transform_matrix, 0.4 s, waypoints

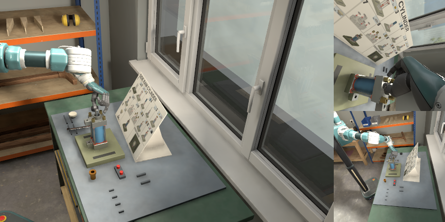R 425 -419 1003, -49 -24 -84, 44 -90 1, 11, tips 15 29 124, 15 65 125, 7 44 74, -10 40 66, -22 39 60. Base. Camera -697 -1204 1920, 77 31 -56, 40 -91 6
matrix: 0.756 0.438 -0.486 0.425 0.365 -0.899 -0.242 -0.419 -0.543 0.006 -0.840 1.003; gripper: 0.011; thumb: 0.015 0.029 0.124; index: 0.015 0.065 0.125; middle: 0.007 0.044 0.074; ring: -0.010 0.040 0.066; little: -0.022 0.039 0.060
base: 0.000 0.000 0.000

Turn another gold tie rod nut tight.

matrix: 0.756 0.438 -0.486 0.423 0.365 -0.899 -0.242 -0.420 -0.543 0.006 -0.840 1.001; gripper: 0.008; thumb: 0.015 0.031 0.124; index: 0.015 0.062 0.125; middle: 0.007 0.044 0.075; ring: -0.010 0.040 0.065; little: -0.021 0.039 0.060
